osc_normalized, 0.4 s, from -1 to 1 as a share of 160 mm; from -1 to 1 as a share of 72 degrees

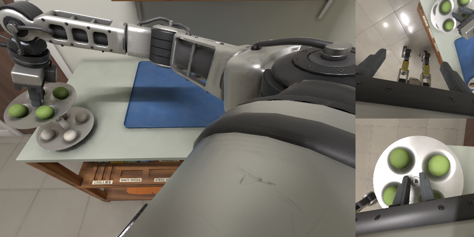R 591 -50 172, 25 39 -89, 84 -54 0, 20. L 461 108 434, 0 0 -100, 0 -100 0, 110. Base. Head -51 52. Camera 87 -58 480, 39 -48 -79, -78 -63 0

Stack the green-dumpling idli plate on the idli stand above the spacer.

[-0.005, 0.004, -0.081, 0.005, -0.006, -0.015, 1.00, 0.000, 0.000, 0.000, 0.000, 0.000, 0.000, -1.00, 0.000, 0.000, 0.000, 0.000, 0.000]
